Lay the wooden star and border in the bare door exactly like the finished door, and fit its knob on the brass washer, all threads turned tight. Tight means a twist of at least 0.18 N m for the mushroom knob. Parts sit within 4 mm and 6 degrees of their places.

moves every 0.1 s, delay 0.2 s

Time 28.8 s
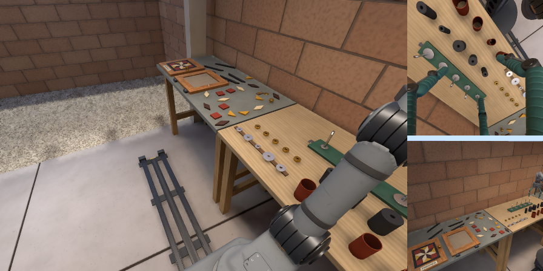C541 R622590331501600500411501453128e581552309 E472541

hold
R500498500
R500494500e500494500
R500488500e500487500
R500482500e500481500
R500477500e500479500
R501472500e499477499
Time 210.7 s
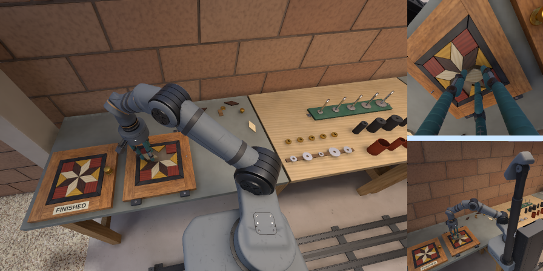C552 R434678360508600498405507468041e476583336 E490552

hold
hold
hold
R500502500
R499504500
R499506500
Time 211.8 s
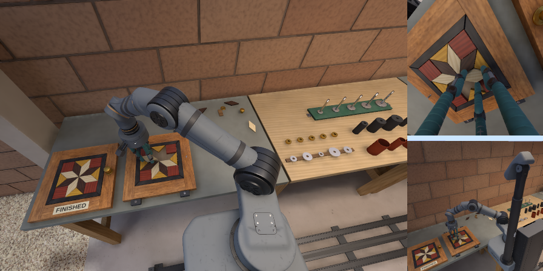C552 R433682359508600498405507469041e475585336 E490552

R501503500501501506500
R501502500500500505500
R501502500
hold
R500501499
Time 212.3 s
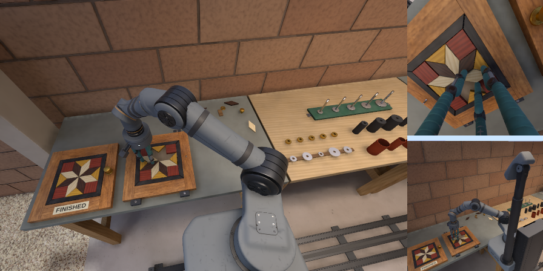C552 R433683359499600500405499470041e480583335 E490552

hold
R500501499500500500510
R500501500500500500507
R500501500
hold
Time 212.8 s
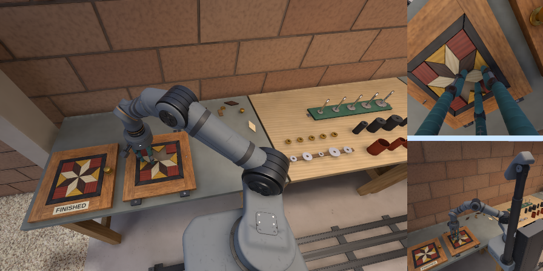C552 R433683359498600500405499470043e481583335 E490552

R500500500500500500508
R501495501
R503489502e505496500
R512486506e514493501
R523488510
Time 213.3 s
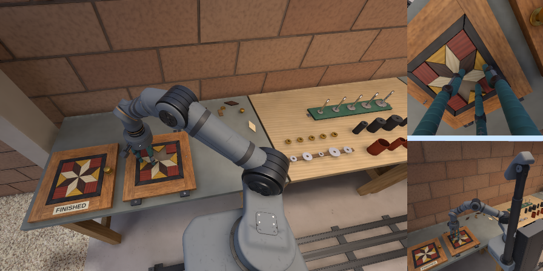C552 R434682359499600500405499470056e481583335 E490552

R536493515
R544497518500501500500
R551499522
R555500523
R558500524499501499500
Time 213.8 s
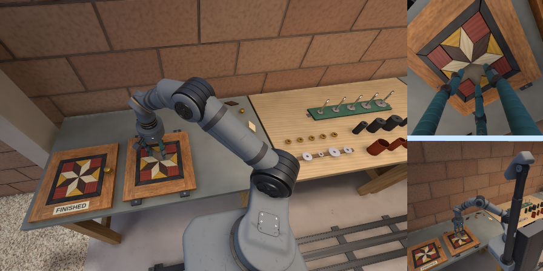C552 R448678365498600501404499470056e493577337 E490552

R558500523
R557500524500501500500
R557500524500501500500
R558499524
R557500524500501499500e536501508
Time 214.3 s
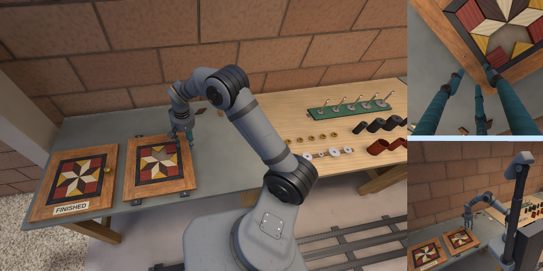C552 R479678378498600500404499472056e513572342 E490552

R557501524
R558500524
R557500524500501500500
R557500524
R558500524500501499500
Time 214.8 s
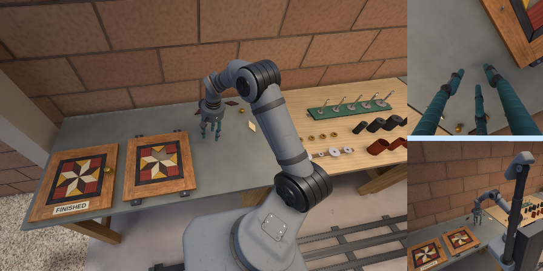C552 R510678391499600500404499473056e533572348 E490552

R557500524
R557500525501501499500
R556501524
R551500522500501500500
R544501519500501500500
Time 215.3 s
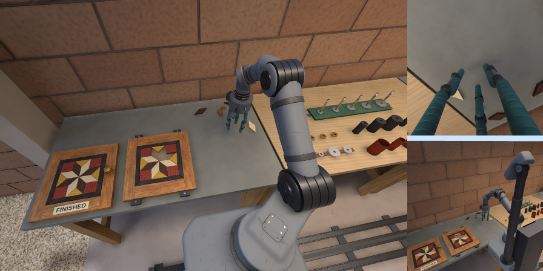C552 R541678403499600500403499474056e550574354 E490552

R534503515
R525506510
R515507506e508509502
R507506503e505509500
R502504501e501503500
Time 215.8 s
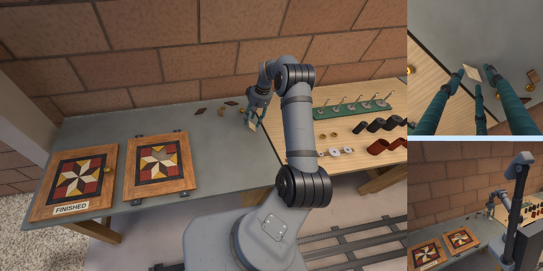C552 R563679412499600500403499475056e562581360 E490552

Re500500499
hold
hold
hold
R500507500
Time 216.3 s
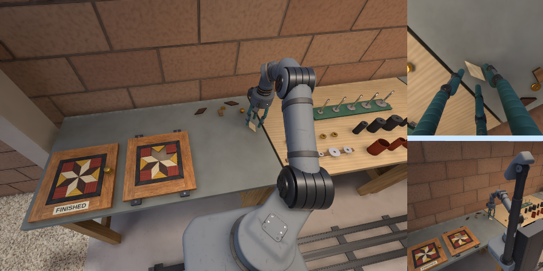C552 R565681413499600500403499475056e563583360 E490552

R500514500500499500500
R500515501
R500511501
R499507500
R500504500
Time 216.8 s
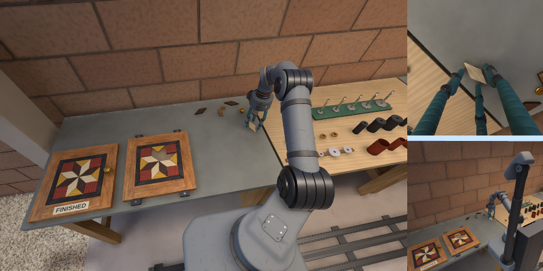C552 R565686413499600500403499474056e563585361 E490552

R500502500
hold
hold
R500499500500500500480
hold
R500500500
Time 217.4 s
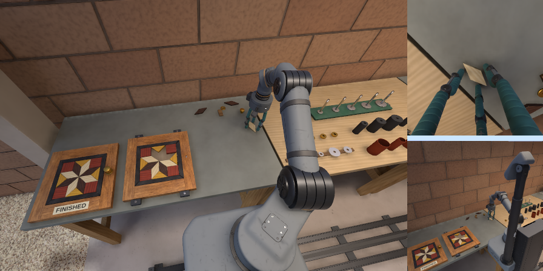C552 R565687413499600500403500474056e563587362 E490552

hold
hold
hold
hold
R500500500500500500493
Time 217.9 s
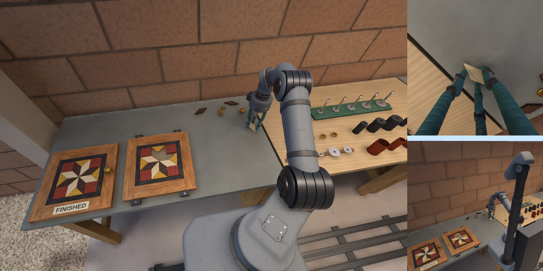C552 R565687413499600500403500474041e563587361 E490552

R500500500500500500504
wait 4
R500494500
R499488499
R493481497
R485478494500502500500
R472480489499504500500
R459486484498505500500
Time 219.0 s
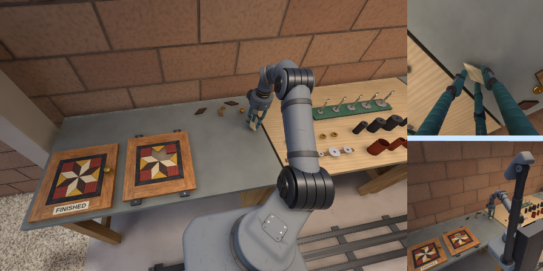C552 R564682413499600501403499474041e563583360 E490552

R449493480498505500500
R443498478498506500500
R442500477498507500500
R442500477498507500500e469497490
R443500476498506501500e470498491
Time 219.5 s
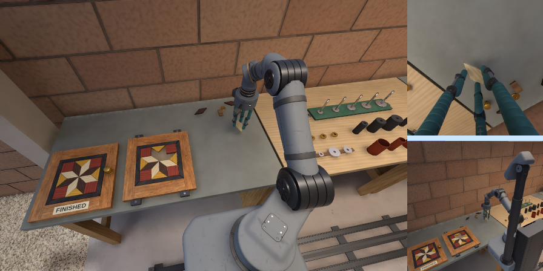C552 R541676404499600499401499484041e550574355 E490552

R443499476498506501500e469497491
R442500477498507501500
R442500478498507500500
R442500478499507500500
R442500477499506500500
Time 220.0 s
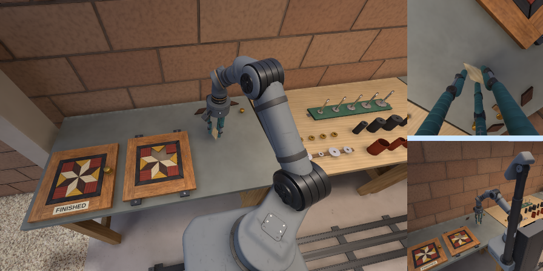C552 R513676393499600497400498495041e532572350 E490552

R442500476499506501500
R443500477498507501500
R442500478498507501500
R443500478499506500500
R449500480499505500500e469511492
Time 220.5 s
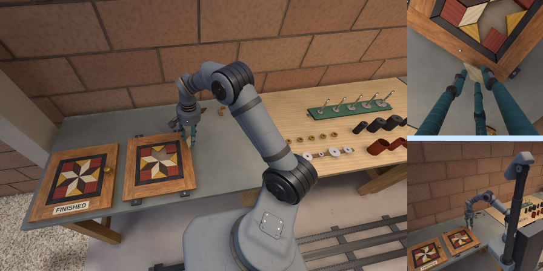C552 R479676379498600494400498509041e513573346 E490552

R456500483499505501500e474511494
R466503486499504501500
R475506490499503500500
R485507494500502500500
R493507498500501501500
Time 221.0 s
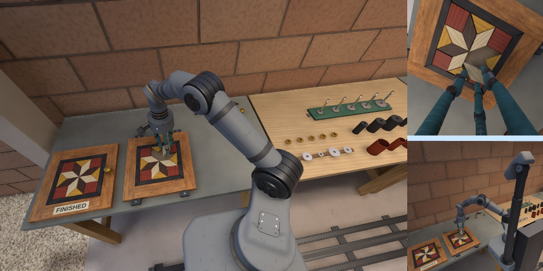C552 R453677369497600492402499519041e496579343 E490552

R498504499500501501500
hold
hold
hold
hold
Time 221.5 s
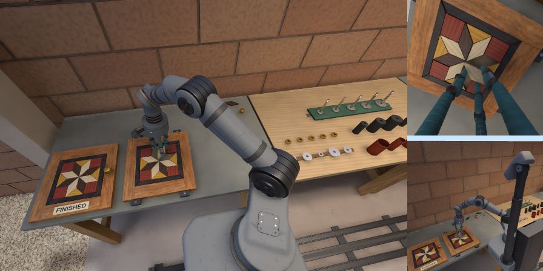C552 R448679368497600491402499521041e492581343 E490552

R500501500
R499504500
R499506500
R500506501
R501504502
R501502504501501500500
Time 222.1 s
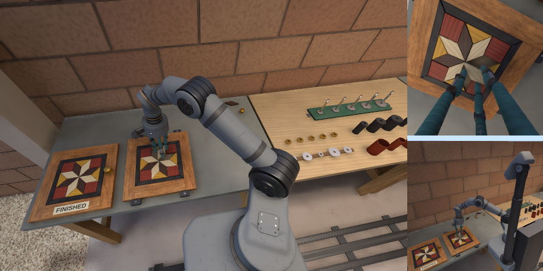C552 R448681368497600491402499521041e492582343 E490552

R501502503504501500500
R501503500506500499500
R500503498506500499500
R500503499505500499500
R500502500
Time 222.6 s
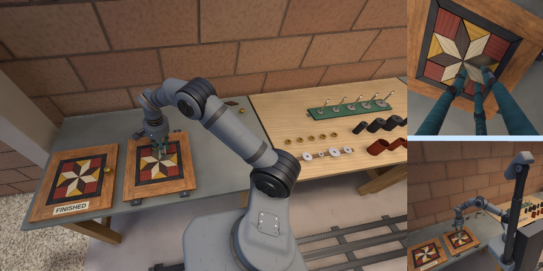C552 R448683369497600496402498522041e492582341 E490552

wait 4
R501501500
hold
hold
R501501500500500500510
R501501500500500500508
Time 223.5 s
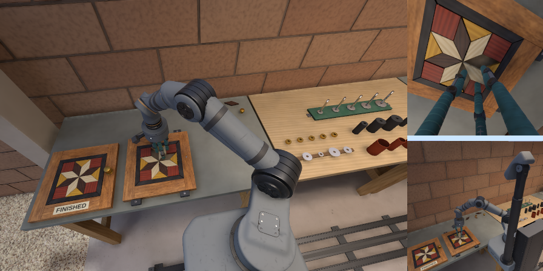C552 R448683369498600501402498522041e492581340 E490552

hold
hold
R500498501499500500481
R500492501
R502487507501497500500
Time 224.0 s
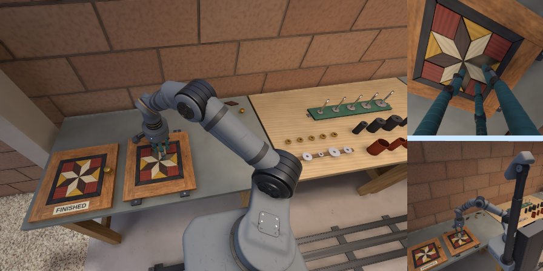C552 R449683369498600501402498522049e492581339 E490552

R508486517502492501500
R515490529503486502500
R520495541505481503500
R524499548506477503500
R526500553507474502500
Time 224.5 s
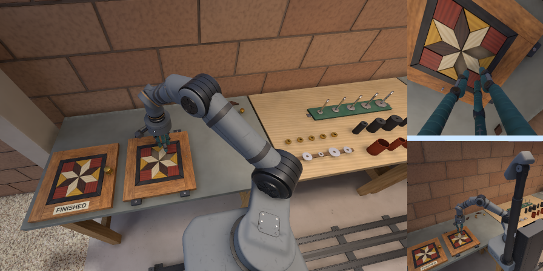C552 R452678376497600503401496510030e496578342 E490552

R528500557508472502500
R528500558509471502500
R529500558510472501500
R528500557511472500500
R528500557511472500500e523518522
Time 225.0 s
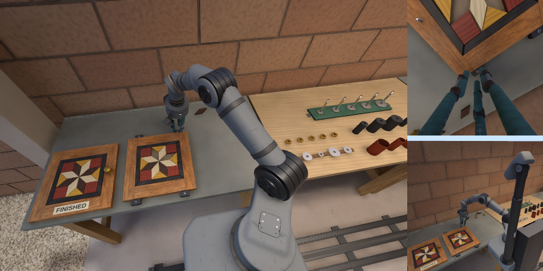C552 R467678404489599513408495462030e508581353 E490552

R528500557511472499500e522522522
R528500554511474499500
R523500548510477498500
R518501539509482498500
R513502530508486499500
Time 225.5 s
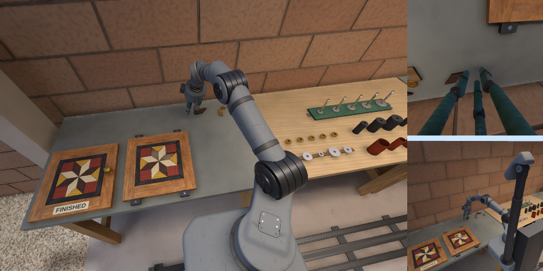C552 R481677432482596523434506425030e519590366 E490552

R510504521506490499500
R506505512504493499500
R501505506
R499503502501499500500
hold
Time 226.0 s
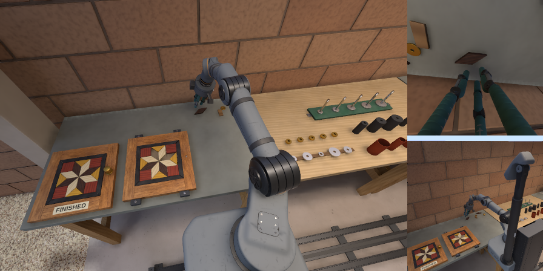C552 R490679449477593529459518411030e523599372 E490552

hold
hold
hold
hold
hold
R500499499
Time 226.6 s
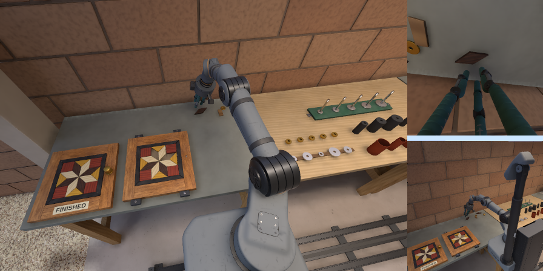C552 R490679449477593530460519410030e523600372 E490552

R499499499
hold
hold
hold
R499506503
R497512505
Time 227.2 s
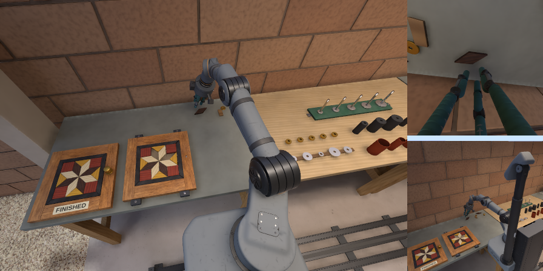C552 R489679449477593530460519410030e523599372 E490552

R497515504
R499513501
R502509499
R502506499
R502504498
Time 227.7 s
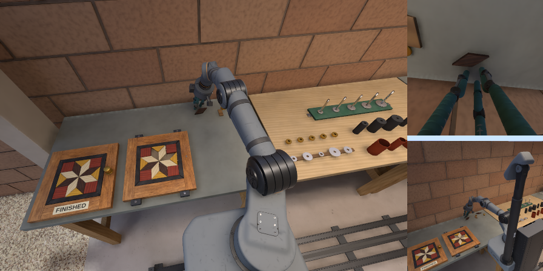C552 R488684450477593529460519410030e522604373 E490552

R503502495
R507499490
R511499486
R514500483
R516500480500500500500
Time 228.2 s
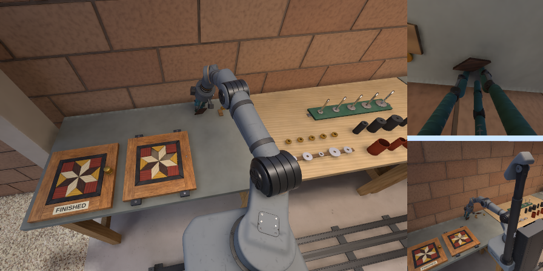C552 R490686449477593530460519410030e524602372 E490552

R517500478
R517500478e518490484
R514500482e514492488
R511500486e510492491
R507501490
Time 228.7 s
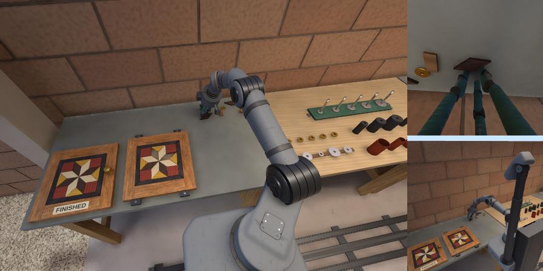C552 R498686438477592531460520411030e533595364 E490552

R505501493
hold
hold
hold
hold
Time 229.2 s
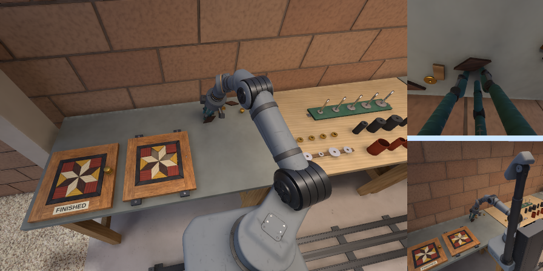C552 R502686433477592530460519410030e536592361 E490552

R500494500500500500526
R500489500500501500500
R500490499497505500500
R500494499494510500500
R501497499492515500500
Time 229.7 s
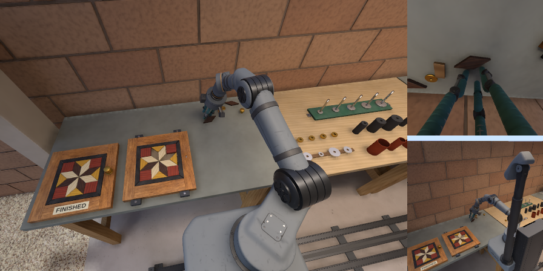C552 R502684433477593530459519411035e536590361 E490552

R501496499491518500500
R502495498490521500500
R502495497490523500500
R503496497490524499500
R504497496490524498500
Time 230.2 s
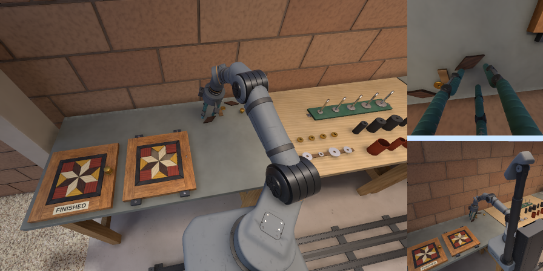C552 R503681432484596522435506424056e532589364 E490552

R504498495490524497500
R504499494491524497500
R503500495492522497500
R503501496494518497500
R502501497495514497500
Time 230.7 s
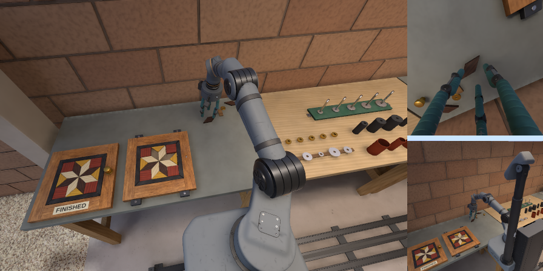C552 R505680429493599509408497460056e526590369 E490552

R502501497496511497500
R501501498498508498500
R501500499499505499500
hold
hold
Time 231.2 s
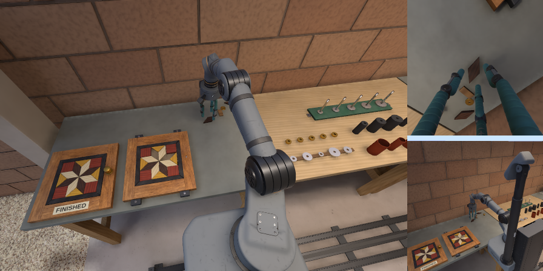C552 R506680427499600501401499485056e522593372 E490552

hold
hold
hold
R500508500500501500500
R500515500500502500500
R500516500
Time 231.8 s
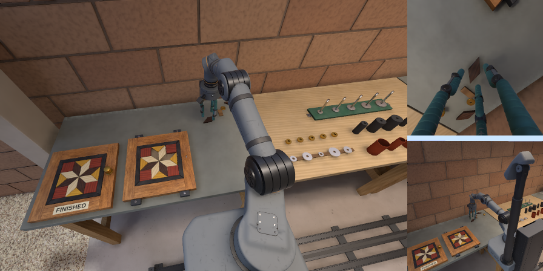C552 R506680428499600501401499487056e522593372 E490552

R500511501500501500500
R500506500
R500504500
hold
hold
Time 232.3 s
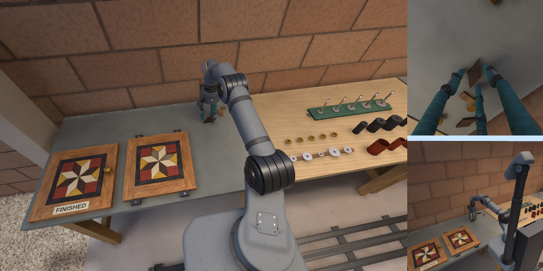C552 R506687428499600500401499489056e522597373 E490552

R500500500500500500481
hold
hold
hold
hold
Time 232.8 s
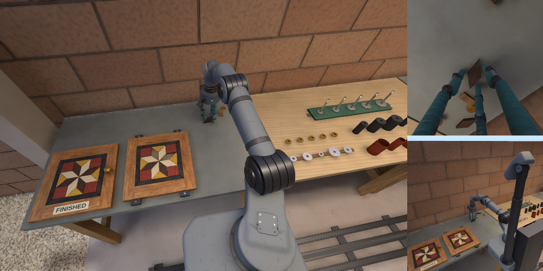C552 R506687428499600500401499489049e522597373 E490552

hold
R500500500500500500493
hold
R500500500500500500504
hold
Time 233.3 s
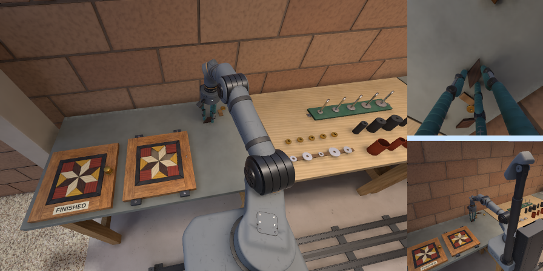C552 R506687428499600500401499489041e522597373 E490552

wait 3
R500494500
R500487499
R496481495e501488494
R491478488e499483491
R482481478499501501500e496477486
R473487467e493475480
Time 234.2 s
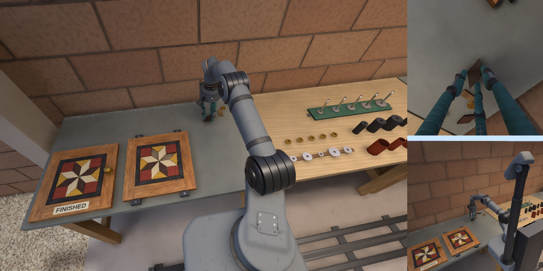C552 R506682427499600501401499489041e522594372 E490552

R467493458499501501500e490476476
R464497454498501502500e489480475
R463500453498501502500
R463500453498501502500
R463500453498501502500
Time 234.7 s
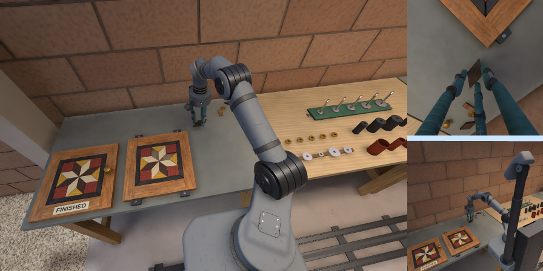C552 R491676409497600500400497491041e518582361 E490552

R463500453498501502500
R463500453498501502500
R463499454498501502500
R467500458498501502500
R471500464
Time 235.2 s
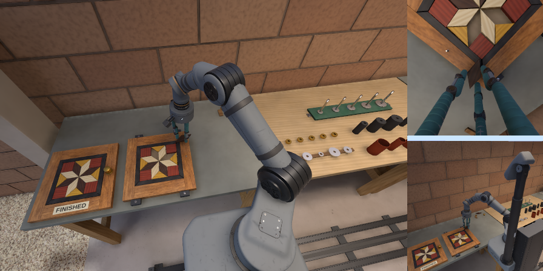C552 R471676384493600498400493493041e509575347 E490552

R478503472498501501500
R484506479
R491507488
R495506494500500501500
hold
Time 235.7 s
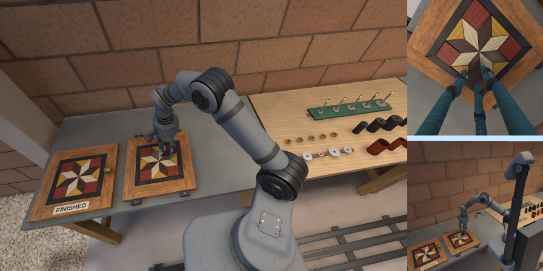C552 R457678366492600495401491495041e502573339 E490552

R500502500
hold
hold
hold
R500502500500501500500
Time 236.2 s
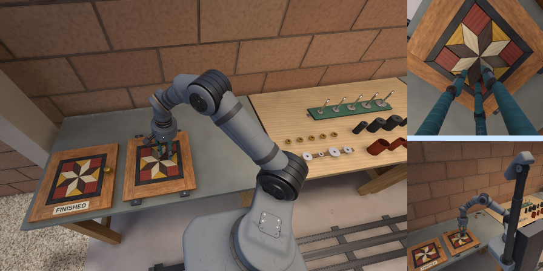C552 R455679364491599495401490495041e501574338 E490552

R500504500500502500500
R500506500e501508500
R500506500e501508500
R500504500e499504501
R499502500501500499500
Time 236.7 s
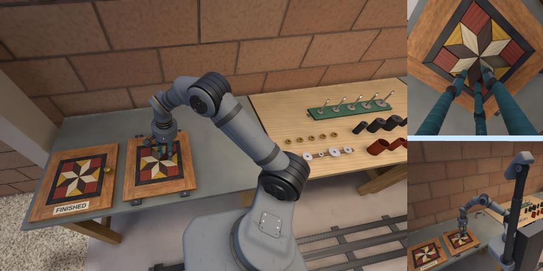C552 R455682364491599495400491497041e501576338 E490552

R499502500502500497500
R499502500503500495500
R500502500503500495500
R500503500503500496500
hold
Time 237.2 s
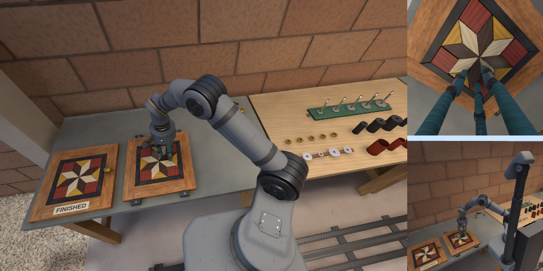C552 R455683364496600498400495496041e498577338 E490552

hold
hold
R501501500500500500510
R501501500500500500507
hold
R500501500
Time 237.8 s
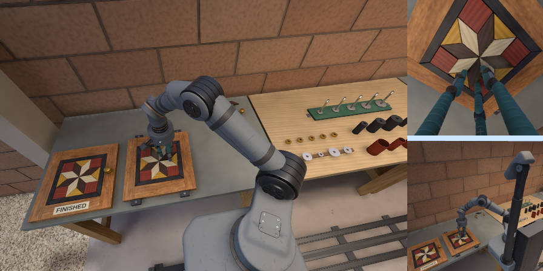C552 R455683364498600501400498496042e496577337 E490552

R500498500500500500460
R500492500
R505488505500498500500
R513487513502496501500
R522490523503494502500
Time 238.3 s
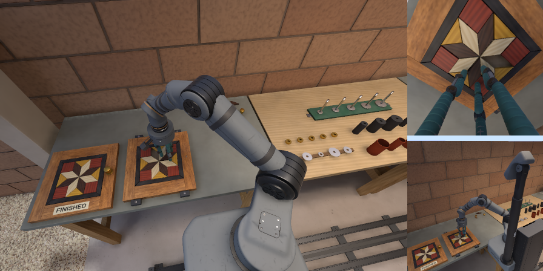C552 R455682364498600501400498497037e497576337 E490552

R530495531505492502500
R536499537506490502500
R540500540507489502500
R542499543508488502500
R543500544508488502500
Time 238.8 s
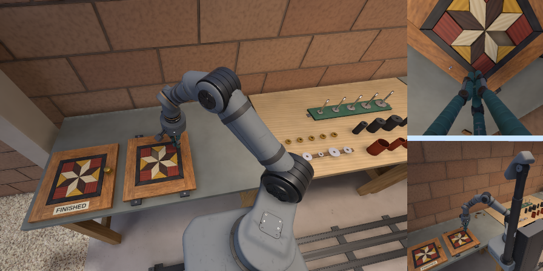C552 R468678377495600507401496483006e508573340 E490552

R543500544508488502500
R543500543508488502500
R542500543509488501500
R543500544509488501500
R542500544509489500500e531511511
